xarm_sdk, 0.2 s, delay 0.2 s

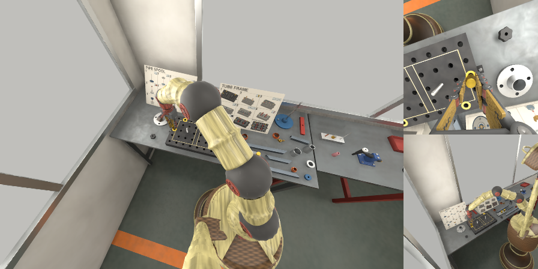R 550 434 91, 0 0 -100, 44 90 0, 23. Base. Camera 44 202 888, 49 3 -87, 7 -100 0
arm.set_servo_cartesian([549.6, 434.4, 90.5, -179.8, -0.1, 154.1])
arm.set_gripper_position(150)
base.move(0.0, 0.0, 0.0)

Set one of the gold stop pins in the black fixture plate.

arm.set_servo_cartesian([549.2, 434.3, 81.0, -179.8, -0.1, 154.1])
arm.set_gripper_position(83)
base.move(0.0, -0.1, 0.0)
